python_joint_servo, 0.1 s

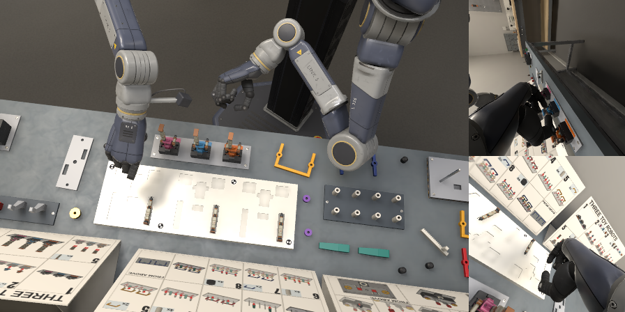R joints 36 78 -90 94 49 -59 34, 570 -81 113, 14 -8 -99, 87 50 8, 8, tips 17 31 106, 18 63 107, 6 44 74, -10 40 66, -21 39 59. L joints 23 35 -121 125 -30 -99 13, 315 -4 65, 70 35 -62, -42 91 4, 8, tips 17 -31 107, 18 -63 108, 6 -44 74, -10 -40 66, -21 -39 59. Torso joints 595. Base. Camera 705 274 1006, -30 -19 -93, -60 80 2
right.servo_j([0.623, 1.357, -1.566, 1.639, 0.855, -1.030, 0.588])
right.gripper.move(0.008)
right.move_thumb(0.017, 0.031, 0.106)
right.move_index(0.018, 0.063, 0.107)
right.move_middle(0.006, 0.044, 0.074)
right.move_ring(-0.010, 0.040, 0.066)
right.move_little(-0.021, 0.039, 0.059)
left.servo_j([0.409, 0.605, -2.112, 2.178, -0.520, -1.722, 0.229])
left.gripper.move(0.008)
left.move_thumb(0.017, -0.031, 0.107)
left.move_index(0.018, -0.063, 0.108)
left.move_middle(0.006, -0.044, 0.074)
left.move_ring(-0.010, -0.040, 0.066)
left.move_little(-0.021, -0.039, 0.059)
torso.move(0.595)
base.move(0.000, 0.000, 0.000)

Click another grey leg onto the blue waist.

right.servo_j([0.518, 1.329, -1.540, 1.608, 0.751, -1.145, 0.809])
right.move_thumb(0.017, 0.030, 0.106)
right.move_index(0.017, 0.063, 0.107)
right.move_middle(0.006, 0.044, 0.073)
right.move_ring(-0.010, 0.041, 0.065)
left.servo_j([0.431, 0.589, -2.119, 2.200, -0.445, -1.696, 0.226])
left.gripper.move(0.009)
left.move_thumb(0.018, -0.030, 0.106)
left.move_ring(-0.010, -0.040, 0.065)
